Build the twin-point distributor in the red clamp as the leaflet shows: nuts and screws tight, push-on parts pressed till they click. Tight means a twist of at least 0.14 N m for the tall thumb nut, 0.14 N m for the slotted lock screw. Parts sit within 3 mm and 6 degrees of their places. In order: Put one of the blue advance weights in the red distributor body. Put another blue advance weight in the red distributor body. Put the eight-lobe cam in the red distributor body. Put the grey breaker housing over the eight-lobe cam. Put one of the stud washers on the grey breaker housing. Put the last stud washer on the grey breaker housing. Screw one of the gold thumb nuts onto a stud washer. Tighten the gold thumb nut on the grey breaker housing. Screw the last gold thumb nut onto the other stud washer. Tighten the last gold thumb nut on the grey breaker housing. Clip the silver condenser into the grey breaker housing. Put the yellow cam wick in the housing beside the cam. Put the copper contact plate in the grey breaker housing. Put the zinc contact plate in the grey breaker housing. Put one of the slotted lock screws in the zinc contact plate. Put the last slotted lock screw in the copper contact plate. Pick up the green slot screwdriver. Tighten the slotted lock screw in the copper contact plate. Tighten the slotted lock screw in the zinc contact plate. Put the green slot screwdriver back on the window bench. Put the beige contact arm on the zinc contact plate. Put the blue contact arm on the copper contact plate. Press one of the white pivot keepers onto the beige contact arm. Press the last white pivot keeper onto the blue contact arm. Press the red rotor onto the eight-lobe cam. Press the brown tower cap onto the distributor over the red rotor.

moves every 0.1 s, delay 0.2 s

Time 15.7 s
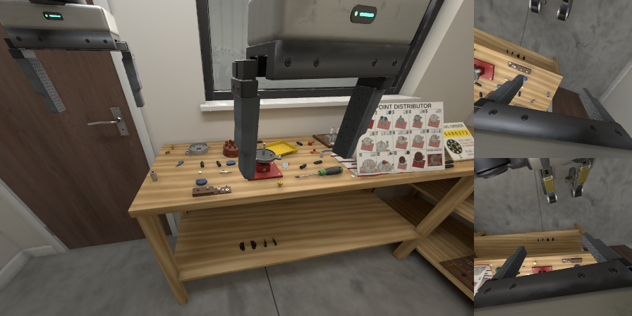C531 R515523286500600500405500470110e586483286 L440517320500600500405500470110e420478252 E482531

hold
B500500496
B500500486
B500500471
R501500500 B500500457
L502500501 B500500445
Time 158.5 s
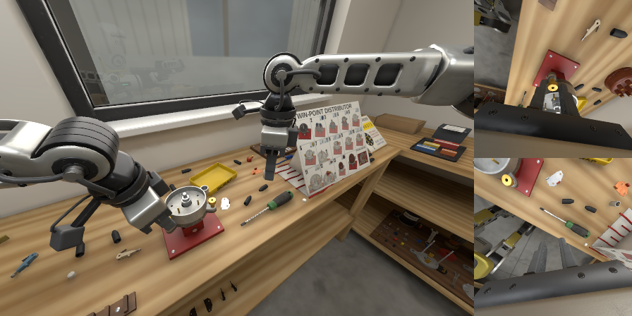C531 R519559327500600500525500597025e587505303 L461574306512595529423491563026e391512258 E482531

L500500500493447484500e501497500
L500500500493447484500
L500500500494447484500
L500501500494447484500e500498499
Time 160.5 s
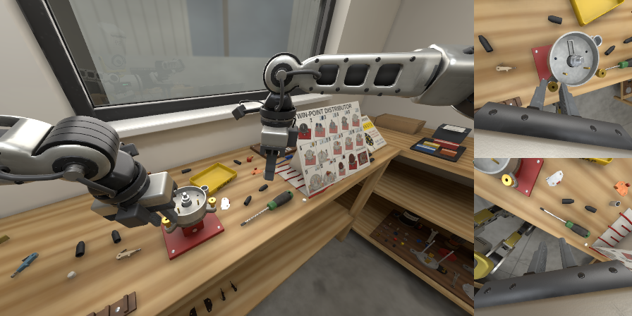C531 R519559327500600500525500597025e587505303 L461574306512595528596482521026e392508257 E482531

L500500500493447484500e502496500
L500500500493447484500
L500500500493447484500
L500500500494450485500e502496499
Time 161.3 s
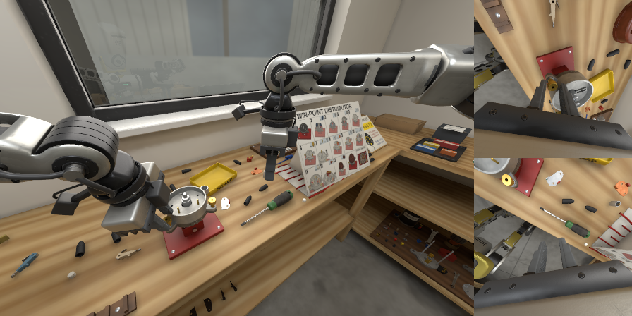C531 R519559327500600500525500597025e587505304 L461574306512595529489473596026e393504256 E482531

hold
hold
hold
L500500501501504501496
L500500501503522507500
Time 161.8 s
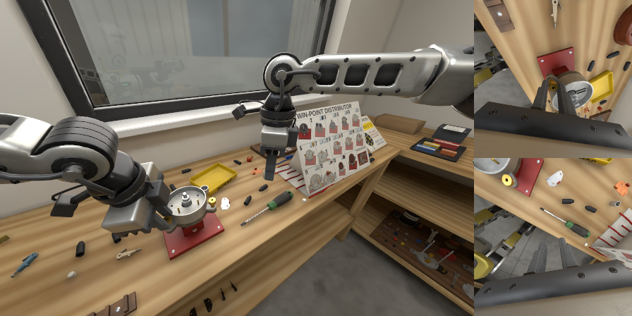C531 R519559327500600500525500597025e587505304 L461574306512595528489473596019e393504256 E482531

L500500501505541513500
L500500501507551515500e500502501
L500500501508553516500
L500500501508554516500
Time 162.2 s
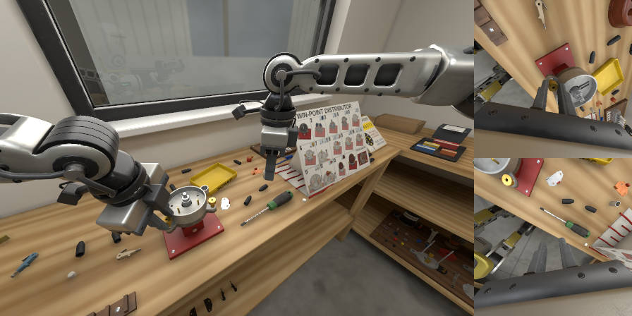C531 R519559327500600500525500597025e587505304 L460574306512595528520470593019e393505256 E482531

L500500501507554516500
L500501501507553516500e499502500
L500501501507553516500
L500501500507553516500
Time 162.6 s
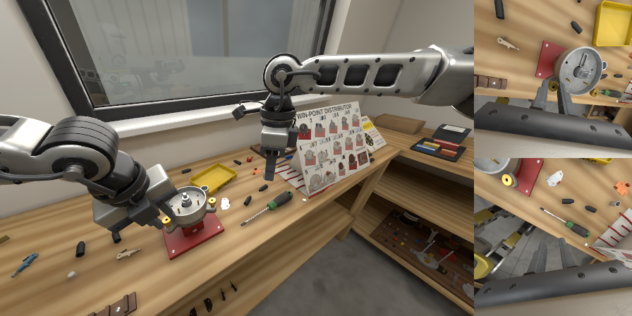C531 R519559327500600500525500597025e587505304 L461574306512595528585476547019e392507257 E482531

L500501500506553516500
L500501500506553516500e500502501
L500501500507554516500
L500500500507554516500
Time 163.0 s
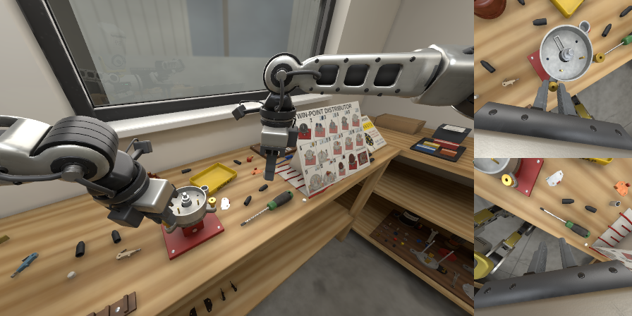C531 R519559327500600500525500597025e587505304 L461574306512595529596497471018e392508257 E482531

L500500500507553517500e500501501
L500501500507553517500
L499501501507554517500
L499501501507554516500e499501500
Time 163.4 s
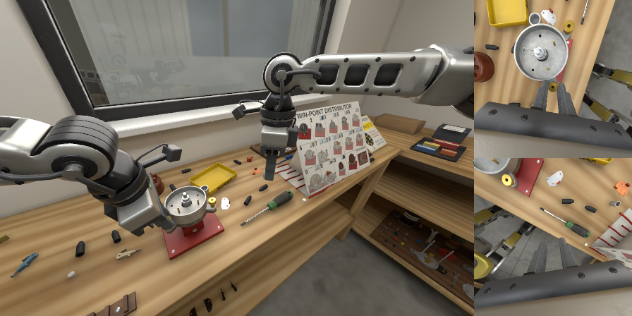C531 R519559327500600500525500597025e587505304 L461573306512595528546520413019e391509257 E482531

L499501501507553516500
L499501501507553516500
L499502502507553516500
L500502503507553516500e500502501
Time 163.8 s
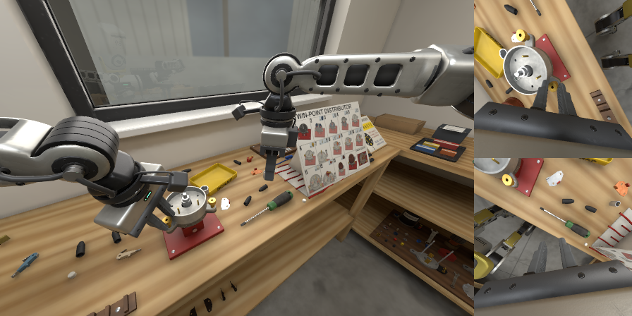C531 R519559327500600500525500597025e587505304 L461574306512595528467531411019e391510257 E482531

L501503502505542513500
L501503502502521507500
hold
hold
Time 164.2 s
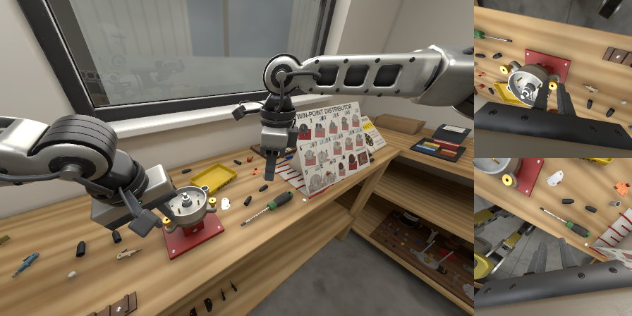C531 R519559327500600500525500597025e587505304 L460573306512595529412523459017e391511257 E482531

L500500501500500500500
hold
hold
hold
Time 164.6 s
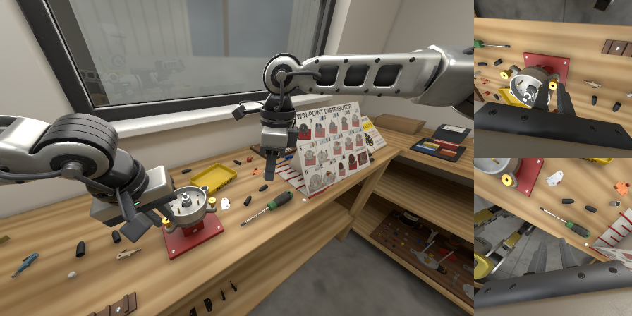C531 R519559327500600500525500597025e587505304 L460573306511595528409521464016e391511257 E482531

hold
L502503500
L502505500500501499500
L503505500501505501500
L502505501501509502500
L502505501500507502500
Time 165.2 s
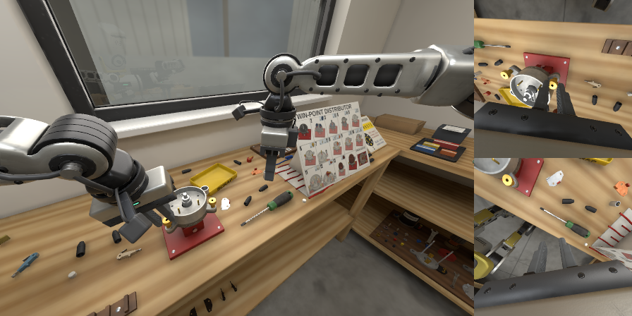C531 R519559327500600500525500597025e587505304 L460573306512595529409522466016e391511257 E482531

hold
hold
L502504501500500500492
L502504501500500500492
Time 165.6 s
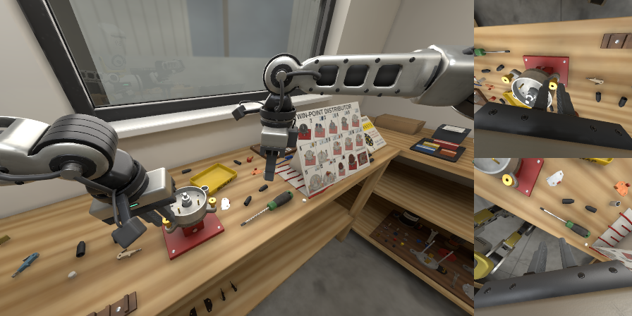C531 R519559327500600500525500597025e587505304 L460573306512595529406520473016e391511257 E482531

L503506502500503500488
L504507502501517504500
L504507503503530508500
L504507503503524506500
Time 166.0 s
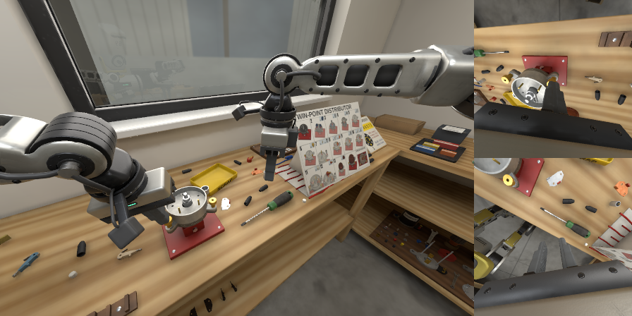C530 R519559327500600500525500597025e587505304 L460572306511595529404518477000e391511257 E482531

hold
hold
L500501501500500500500
hold
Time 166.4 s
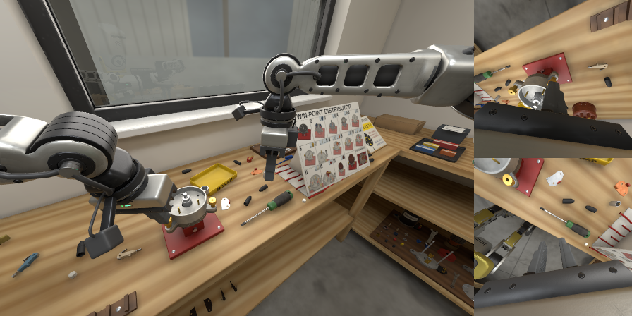C530 R519559327500600500525500597025e587505304 L460572306511595528401510504000e391511258 E482531

hold
L501501501
hold
hold
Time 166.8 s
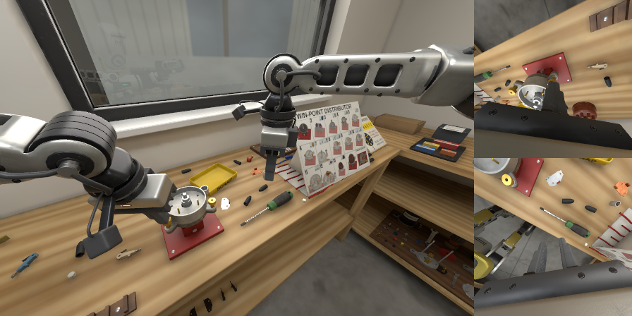C531 R519559327500600500525500597025e587505304 L460572306511595528401510504000e390511257 E482531

L501503502
L502506502500500499500
L502507503501512502500
L502507503503528507500
L502507503505538511500
L501507503505540512500
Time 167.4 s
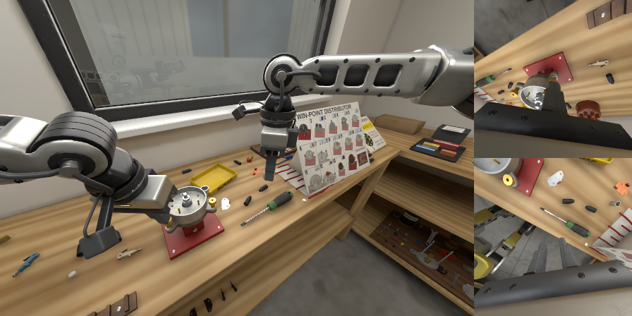C530 R519559327500600500525500597025e587505304 L460572306512595528402507516000e390512258 E482531

L501507503504529508500e500502501
L500507503502513503500
hold
hold
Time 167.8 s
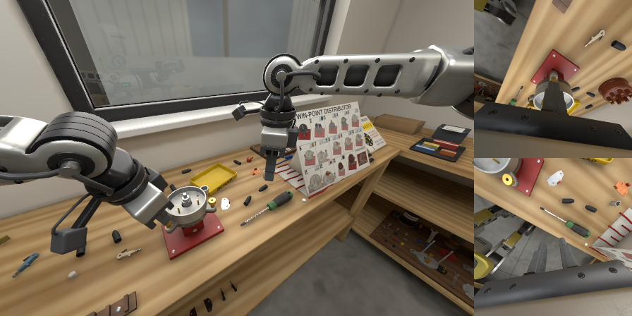C530 R519559327500600500525500597025e587505304 L461572306512595529420493559000e390512258 E482531

L499507504500500500525
hold
hold
hold
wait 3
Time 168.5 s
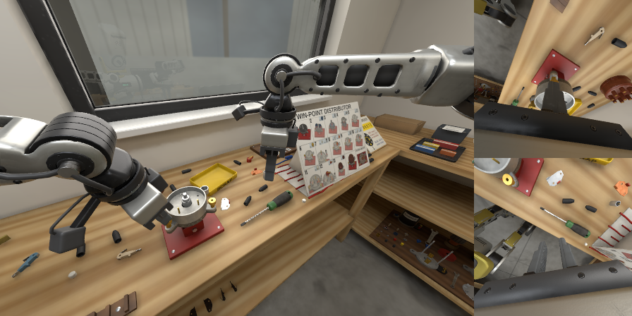C530 R519559327500600500525500597025e587505304 L461572306513595528421493560000e390512258 E482531

hold
L501499499500495499500
L500500500498480494500
L500500500495466490500
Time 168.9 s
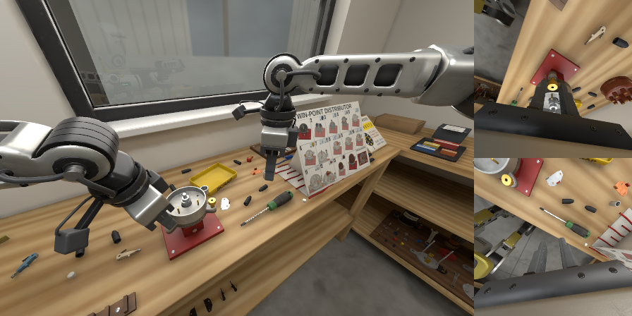C531 R519559327500600500525500597025e587505304 L461574306512595528420493560025e390513258 E482531

L500500500494459488500
L500500500495458488500e501497500
L500500500495458487500
L500500500496464489500
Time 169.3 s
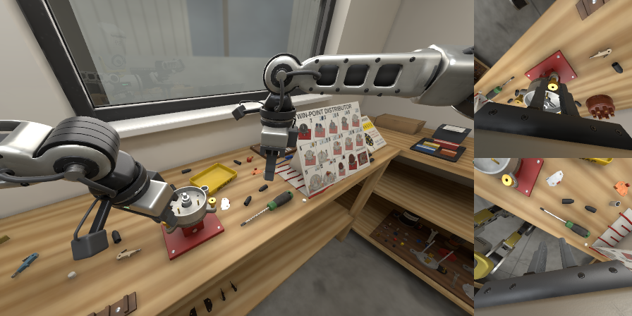C531 R519559327500600500525500597025e587505304 L461574306512595528403506522025e390513258 E482531

L500500500497479493500
L500500500499493498500
L500500500
L500500500500500500475
